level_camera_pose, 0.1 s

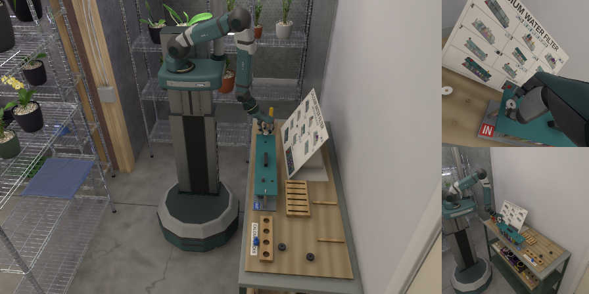R 193 1094 1448, 2 100 -1, 92 -2 -38, 8, tips 15 30 124, 16 64 125, 7 44 66. Base. Camera 1236, -2 63 77, 100 3 0
R548773612502600499592498462008t500500500i500500500m500500500 B500500500

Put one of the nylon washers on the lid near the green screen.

R548776612502600499592498462000t500503500i500496499
